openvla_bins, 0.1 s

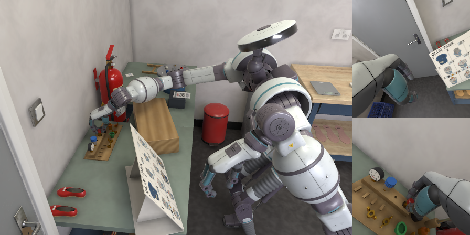R -429 68 1560, -13 78 62, -99 -9 -10, 9, tips 22 44 153, 35 75 154, 9 72 154. L 130 201 822, -3 83 56, 95 -16 28, 40, tips 21 -27 153, 30 -88 155, 6 -88 154. Base. Camera 1006, 3 -83 -56

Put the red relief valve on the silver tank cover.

127 124 127 123 130 125 0 128 128 128 128 128 128 128 128 128 128 128 128 128 128 128 87 128 128 128 128 128 128 128 128 128 128 128 128
